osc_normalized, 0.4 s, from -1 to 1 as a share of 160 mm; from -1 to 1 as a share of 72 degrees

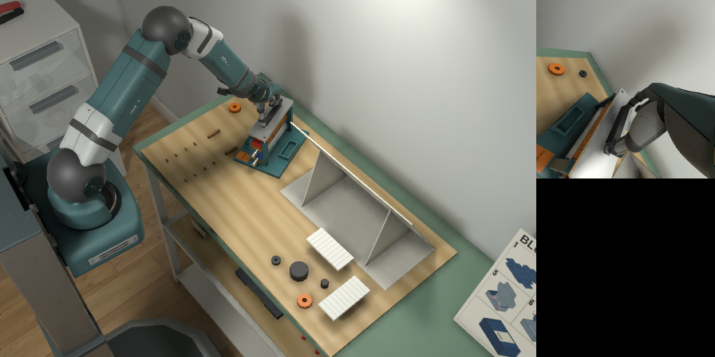R 648 171 161, 7 -11 -99, 91 42 2, 51, tips 16 2 125, 16 90 125, 6 45 63. Base. Camera -48 -895 1467, 33 52 -78, 83 -56 -2

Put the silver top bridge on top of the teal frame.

[-0.002, -0.004, -0.020, 0.000, 0.000, 0.000, 0.26, 0.000, 0.000, 0.000, 0.000, 0.000, 0.000, 0.000, 0.000, 0.000, 0.000, 0.000, 0.000]
